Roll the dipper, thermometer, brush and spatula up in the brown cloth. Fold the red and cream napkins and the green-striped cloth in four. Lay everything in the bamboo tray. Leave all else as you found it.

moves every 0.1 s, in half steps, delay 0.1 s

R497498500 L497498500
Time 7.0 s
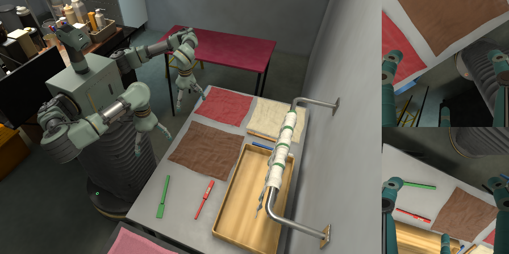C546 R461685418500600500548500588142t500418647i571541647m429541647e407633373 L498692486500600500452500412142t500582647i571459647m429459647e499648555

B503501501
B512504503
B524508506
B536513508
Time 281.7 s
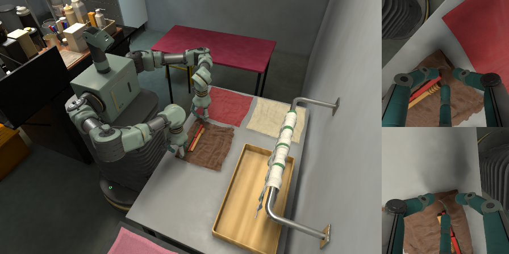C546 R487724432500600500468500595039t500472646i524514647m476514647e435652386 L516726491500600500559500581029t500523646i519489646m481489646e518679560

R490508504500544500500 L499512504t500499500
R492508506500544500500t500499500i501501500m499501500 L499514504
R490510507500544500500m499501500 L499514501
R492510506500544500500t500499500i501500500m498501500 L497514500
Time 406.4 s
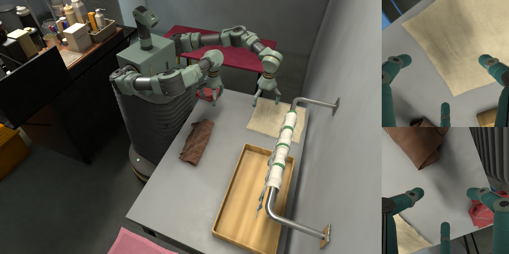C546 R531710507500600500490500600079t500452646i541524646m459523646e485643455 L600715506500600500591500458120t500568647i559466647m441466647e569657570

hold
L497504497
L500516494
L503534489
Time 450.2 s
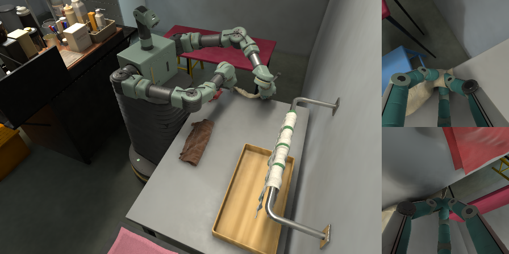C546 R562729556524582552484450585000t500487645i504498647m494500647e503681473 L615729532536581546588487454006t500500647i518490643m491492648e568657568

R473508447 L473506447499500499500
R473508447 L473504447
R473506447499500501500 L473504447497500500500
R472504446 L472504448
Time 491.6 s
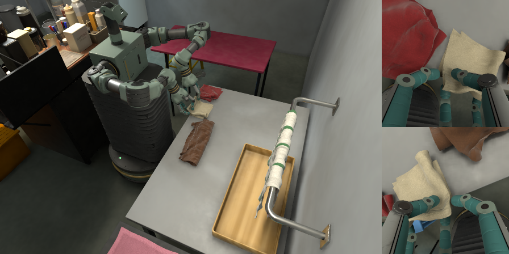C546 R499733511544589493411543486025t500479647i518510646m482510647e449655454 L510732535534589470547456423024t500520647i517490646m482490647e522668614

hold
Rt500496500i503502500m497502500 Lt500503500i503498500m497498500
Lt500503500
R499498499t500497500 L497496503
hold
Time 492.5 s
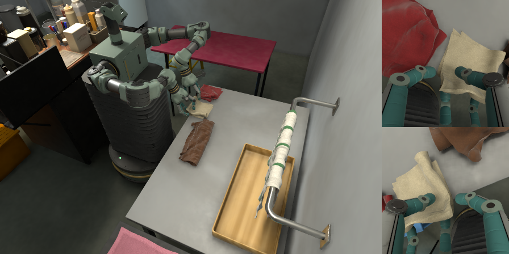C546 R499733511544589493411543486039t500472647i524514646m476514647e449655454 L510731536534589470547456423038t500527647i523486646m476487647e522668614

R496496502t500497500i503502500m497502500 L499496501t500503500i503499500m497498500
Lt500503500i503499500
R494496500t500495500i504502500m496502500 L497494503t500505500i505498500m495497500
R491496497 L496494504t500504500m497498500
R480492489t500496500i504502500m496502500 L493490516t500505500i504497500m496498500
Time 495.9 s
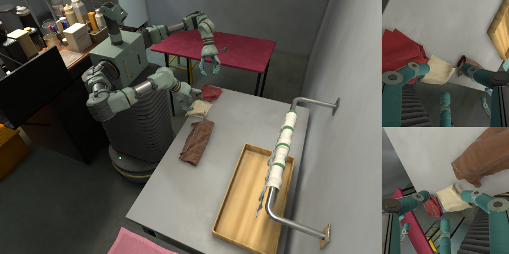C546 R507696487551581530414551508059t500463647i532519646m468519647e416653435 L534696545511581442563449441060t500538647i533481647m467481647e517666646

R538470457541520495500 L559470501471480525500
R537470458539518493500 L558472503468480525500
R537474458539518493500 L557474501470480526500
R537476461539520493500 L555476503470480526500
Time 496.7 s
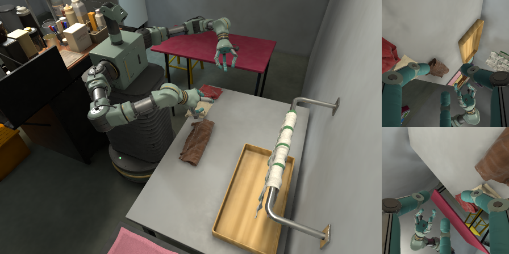C546 R520687474564559549423543547059t500463647i532519646m468519647e414665432 L553687545505560420586457473060t500538647i533481647m467481647e516676649

R533484468539518493500 L548484502470480526500
R533486468539518493500 L547488503470480526500
R533490468539520493500 L544490503470480526500
R532492469538520495500 L543492505471480525500
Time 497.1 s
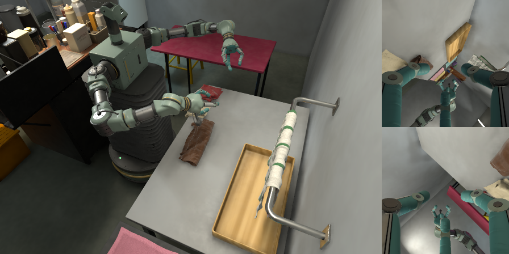C546 R526685469571546554430534563059t500463647i532519646m468519647e415670431 L561685545507546412594467490060t500538647i533481647m467481647e516681649

R528494474535518495500 L538494503474482522500
R522494480531516496500 L531494502476484519500
R517496485525512497500 L523496502481488515500
R511496488520508497500 L514496502486490512500
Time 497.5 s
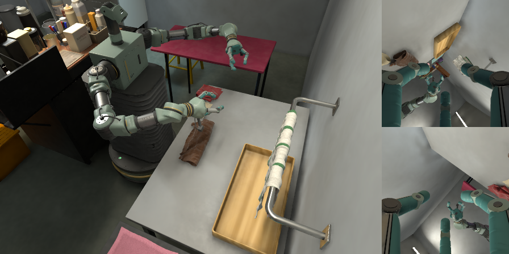C546 R531684465577534554438522575059t500463647i532519646m468519647e416676431 L568684545510534407598479503060t500538647i533481647m467481647e516687649

R507498493 L509498503490494507500
hold
hold
R499498501500502500500
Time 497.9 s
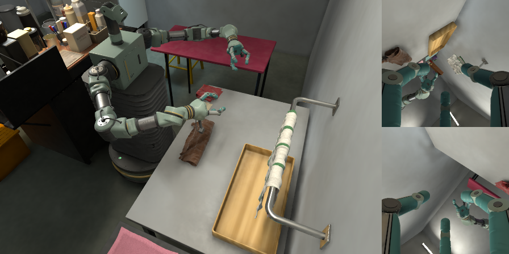C546 R533684463579529554440517578059t500463647i532519646m468519647e417679431 L569684546512530405598483507060t500538647i533481647m467481647e515689649

hold
hold
R496496502
hold
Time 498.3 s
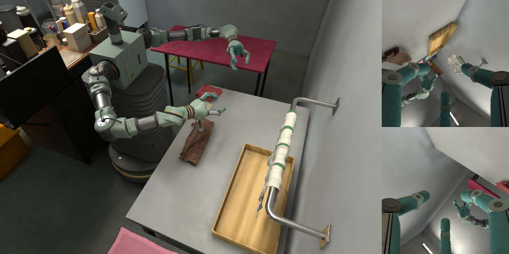C546 R533684463579530554440517578059t500463647i532519646m468519647e416679431 L569684546512529405598483507060t500538647i533481647m467481647e515689649

hold
B501498500
B503493500
B507485500
B511475500
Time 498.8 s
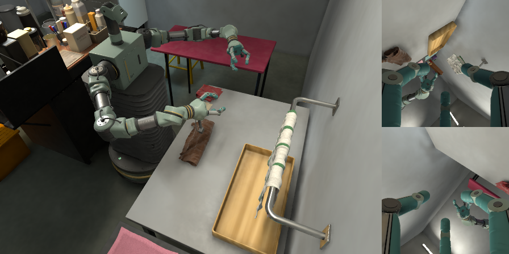C546 R533683462579530553440517578059t500463647i532519646m468519647e416679430 L570684545512529405598483508060t500538647i533481647m467481647e515689648

B515466500
B518459499
B521452499
B523446499
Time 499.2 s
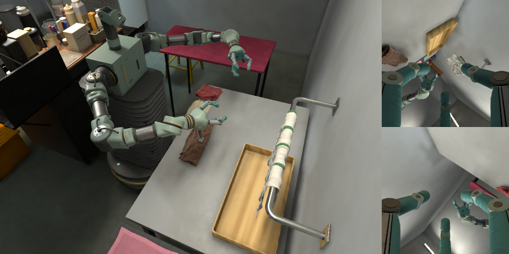C546 R532684446579530553441517579059t500463647i532519646m468519647e416679417 L569684528512529405598483507060t500538647i533481647m467481647e516689634

B525441500
B527437500
B529433499
B530430499
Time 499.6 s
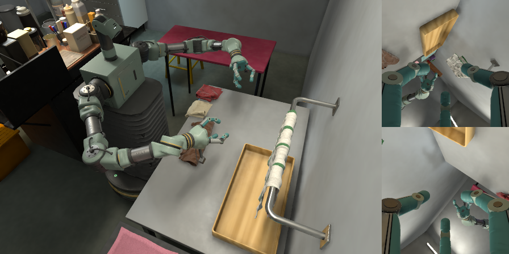C546 R532684421579530553441517579059t500463647i532519646m468519647e416679392 L569684503512529405598483507060t500538647i533481647m467481647e515689610

B531429499
B531430500
B530431499
B529434499
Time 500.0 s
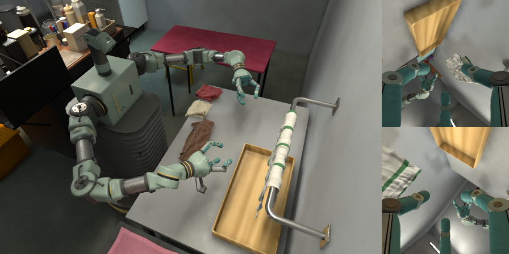C546 R531684389579530553441517579059t500463647i532519646m468519647e415679361 L569684471512530405598483507060t500538647i533481647m467481647e515689579

B527437499
B526441500
B523446500
R499496504 B521453500
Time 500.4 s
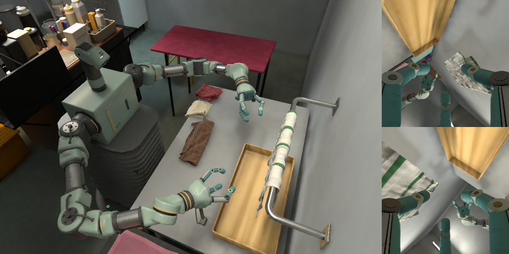C546 R531684362579529553441517579059t500463647i532519646m468519647e414679334 L568684444512530405598483507060t500538647i533481647m467481647e515689551

B517461499
B514468499
B510476500
B507485500
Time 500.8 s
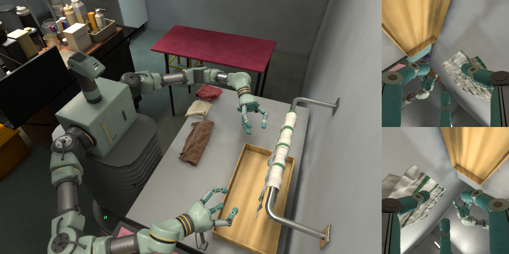C546 R530684345579529553441517579059t500463647i532519646m468519647e414679315 L568684427512530405598483507060t500538647i533481647m467481647e514689533

B503493500
hold
hold
hold
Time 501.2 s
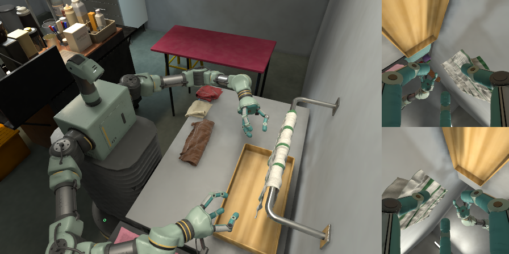C546 R530684342579530553441517579059t500463647i532519646m468519647e414679311 L568684424512529405598483507060t500538647i533481647m467481647e514689528

hold
hold
R498498493 L503498497
R500498486t500501500i499500500m501500500 L508498497t500499500i499500500m501501500
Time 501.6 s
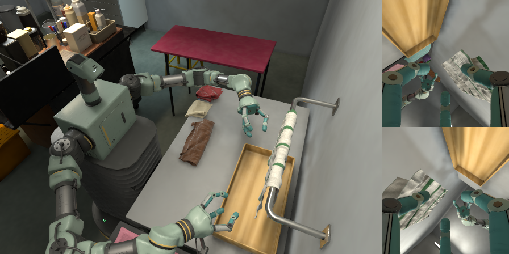C546 R530684342579530553441517579059t500463647i532519646m468519647e414679311 L568684424512530405598483507060t500538647i533481647m467481647e514689528

R502498474 L518498492t500495499i495503499m506503499
R505498463m501499499 L525498488t500497500i497501500m503502500
R510500454t500504499i495497499m506496498 L533500482t500497499i496502499m504503499
R514500450t500502500i498498500m502499500 L538500478t500499500i499500500m501500500
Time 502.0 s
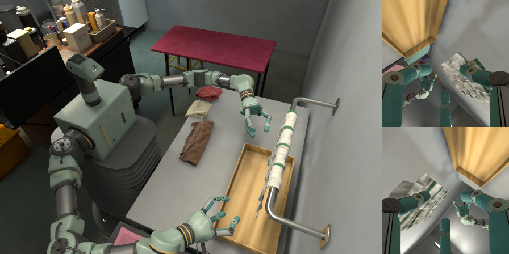C546 R531684338579530553441517579057t500463647i532519646m469518647e414679311 L571684423511529405598483507053t500535646i530483646m471483646e515689526

R520500453t500503499i496498499m504498499 L540500478t500497499i496502499m504502499
R523500458t500501501i499499501m500500501 L540498475t500499501i499500501m500500501
R529500464t500503499i496498499m504498499 L539498474t500498500i497502500m503502500
R533498471t500502501i499499501m500500501 L537498472t500499501i500500501m500500501
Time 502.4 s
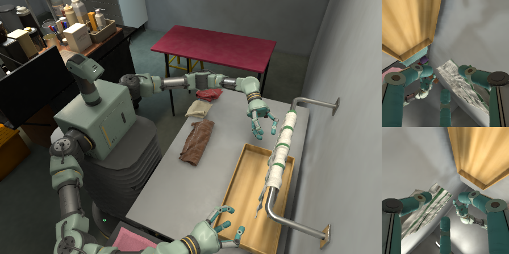C546 R535685330579530553441517579050t500466646i528517646m472516646e419679313 L578684419511529405598483506048t500533646i528484646m472484646e518688518

R540498478t500503499i496498499m504498499 L533498465t500497499i497502499m504502499
R546498486t500501501i500500501m500500501 L529498458t500501500i501500500m500501500
R551498496 L521498454t500499500i500500501m499500500
R551498504 L512498453i501500501m499499501
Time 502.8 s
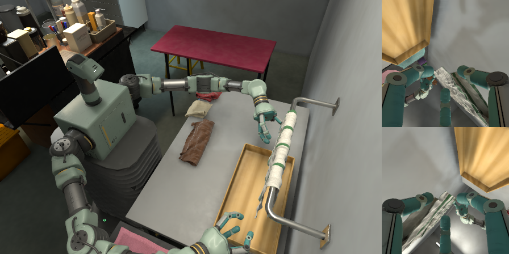C546 R541685326579530553441517579045t500469646i526515646m474515646e427679316 L584684413511529405598483506045t500531646i526485646m474485646e520686509

R540498516 L499498455m499499500
R529496528 L489498456
R521496539 L480496457
R518496545 L478496457
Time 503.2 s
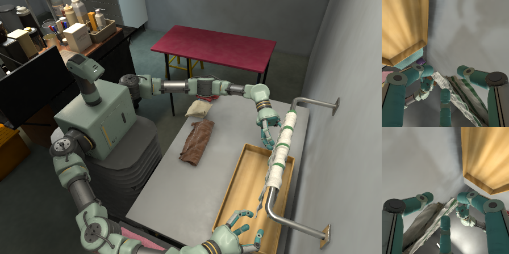C546 R548685328579530553441517579046t500469647i527516647m473516647e435678321 L584685406511529405598483507046t500531646i527485647m473485646e521684501

R518498548 L476496458
R517498543 L481498462
R514498538 L482498469
R511496529 L485496478
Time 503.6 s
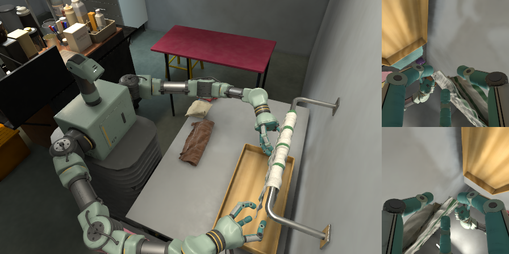C546 R552685335579530553441517579046t500469647i527516647m473516647e437678323 L581685399511530405598483507046t500531646i527485647m473484646e521685498

R503496520 L488496486
R500496511
hold
hold
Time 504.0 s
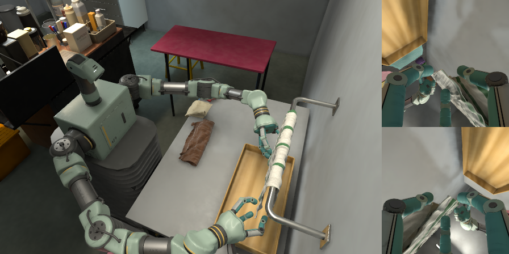C546 R553685338579530553441517579046t500469647i527516647m473516647e438678323 L580684396512530405598483507046t500531646i527485647m473484646e521685497

hold
hold
hold
R496496504
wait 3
Rt500505500i496497500m504497500 Lt500496500i496502500m503502500
Rt500506500i495497500m505497500 Li495503500m504502500
Rt500506500i495497500m505497500 Lt500496500i495503500
Rt500506500i495497500m505497500 Lt500496500i495503499m504502500
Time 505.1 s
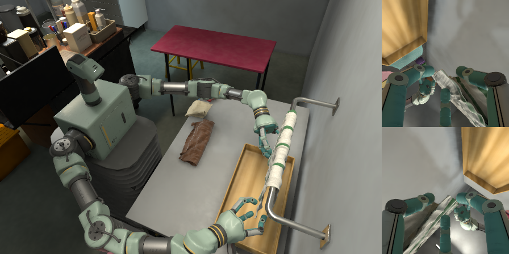C546 R553685338579530553441517579040t500472647i524514647m476514647e437678323 L580685396512529405598483507041t500528646i525486647m475486646e521685496

Rt500506500i495497500m505497500 Lt500496500i495503499m504502500
Rt500506500i495497500m505497500 Lt500496500i495503500m504502500
Rt500506500i495497500m505497500 Lt500496500i496502500m504502500
Rt500506500i495497500m505497500 Lt500496500i496502500m504502500
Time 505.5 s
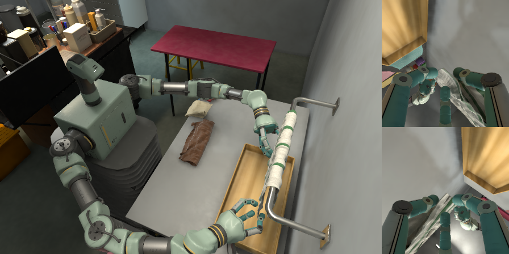C546 R553685338579530553441517579027t500480647i519511647m481511647e437678323 L580685396512529405598483507030t500523646i519489646m479488646e521685497

Rt500506500i495497500m505497500 Lt500496500i496502500m504502500
Rt500506499i495497499m505497499 Lt500496500i496502500m504503500
Rt500506499i494497499m506497499 Lt500496500i496502500m504503500
Rt500506500i495497500m505497500 Lt500496500i496502500m504503500
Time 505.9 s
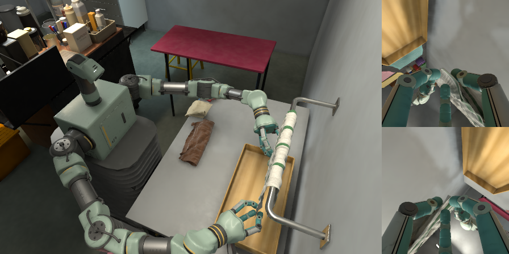C546 R553685338579530553441517579013t500487647i513508647m487508647e437678323 L580685396512529405598483507021t500518646i515491647m483490646e521685497

Ri496498500m504498500 Lt500496500i496502500m504502500
Rt500504500i496498500m504498500 Lt500496500i496502500m504502500
Rt500506499i495497499m505497499 Lt500496500i496503500m504502500
Rt500506499i494496499m505496499 Lt500496500i496503500m504503500
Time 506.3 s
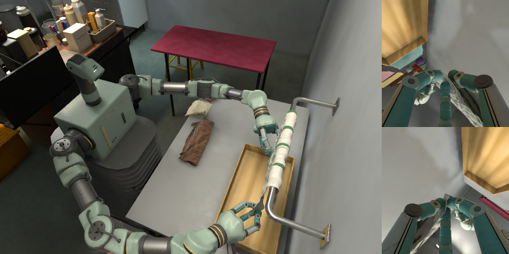C546 R553685338579530553441517579004t500491647i509506647m491506647e437678323 L580685396512529405598483507011t500514646i511494647m488493647e521685497

Rt500502499m506496499 Lt500496500i495503500m504503500
Rt500505497i494496497m505496497 Lt500495500i495503500m504503500
Rt500511494i488492492m512492492 Lt500495500i495503500m505503500
Rt500517492i482489488m517489488 Lt500493499i494504498m505503499
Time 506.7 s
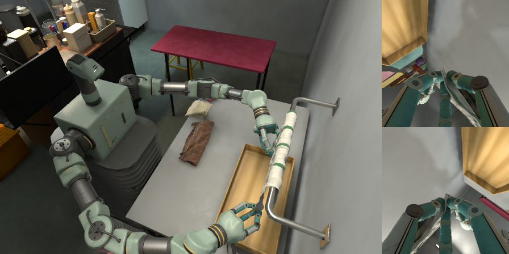C546 R553685338579530553441517579003t500491648i508506649m492505649e437678323 L580684396512529405598483507003t500511647i507495648m492495647e521685497

Rt500518491i481487487m519488487 Lt500498499i493505498m506504499
Ri482487487 Lm506505499
Lt500495498i495505497m504503498
Lt500488495i490507493m509506494
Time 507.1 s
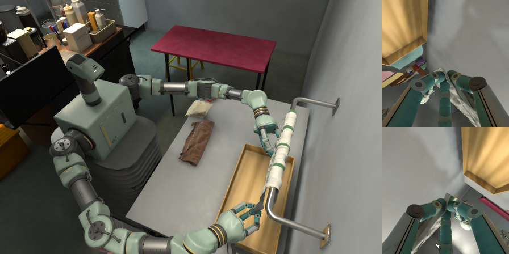C546 R553685338579530553441517579000t500493648i503507647m493505647e437678323 L580684396512529405598483507001t500512649i505496649m494497649e521685496

Lt500483492i483510488m515509489
Lt500481490i479514485m519511486
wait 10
R490498504503500503500 L489496506502500504500
R483496509504500507500 L482496508503500508500
R473496513507500513500 L471496513506500514500
R465492516510500518500 L462494517506500520500
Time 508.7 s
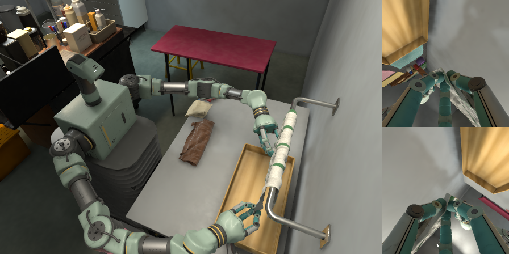C546 R552685339579530553441515579000t500493648i504507647m493505647e437678323 L579685397511530405599485507000t500510648i505494649m495496648e521685497

R455490521513500524500 L454490522509500525500
R448486525518502528500 L447488527511500532500
R444484527519502532500 L441484527511500535500
R441482527521502533500 L441484527512498536500
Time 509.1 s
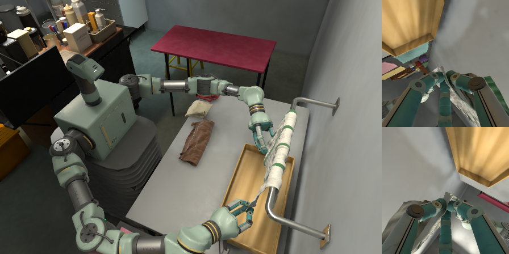C546 R546684341575535555440503580000t500493648i503507647m493505647e432675320 L573684399507535407600497506000t500510648i505494649m495496648e521683503

R444480527521500533500 L441480527512498536500
R444478527521500533500 L444478527512498536500
R447474527521500533500 L445476525512498536500
R447472524521502533500 L445472525512498536500
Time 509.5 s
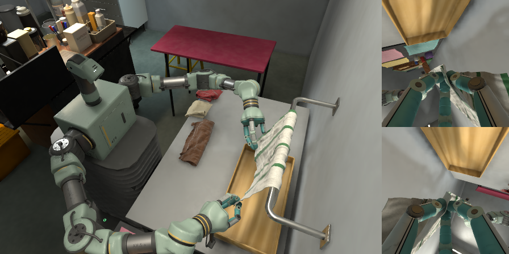C546 R537682345569542559442483580000t500493648i503507647m493505647e427670317 L564682404500542409598517508000t500509648i505494649m495496648e520679508

R447464524521502533500m519489487 L447466524512498536500m518511487
R447460524519504532500 L448460525511498538500
R448452525519504532500 L450452524511498538500
R450448524519504532500 L450448524511496538500
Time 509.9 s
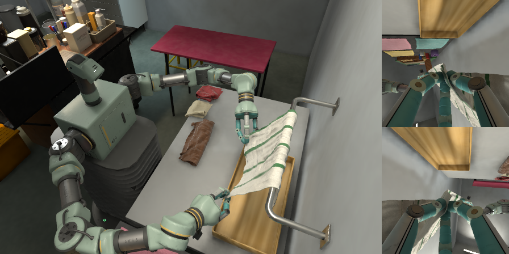C546 R529677349562547563448464577000t500493648i503507646m493504647e423665316 L556677407492547412593535511000t500509648i505494649m495496648e520674512

R453444524521502533500 L451444522512496536500
R453442524521502533500 L451442522512496536500
R454440522521504533500 L452440521512496536500
R454440522521504533500 L454440522512496536500
